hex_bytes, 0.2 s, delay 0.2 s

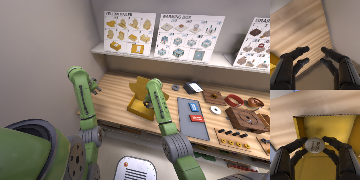R 128 627 396, 6 99 10, -91 1 42, 40, tips 19 -28 146, 18 28 146, -18 29 146, -18 -28 146. L -298 494 462, -10 87 49, -68 -42 60, 30, tips 18 23 146, 18 -23 146, -18 -24 146, -18 23 147. Base. Head 10 48. Camera 734, 0 75 67, 100 0 0

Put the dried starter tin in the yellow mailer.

80E9F0800800800800CDE800800800800800800800800800800800800801803804800800800C27800800800800800800800800800800800800800800800800800
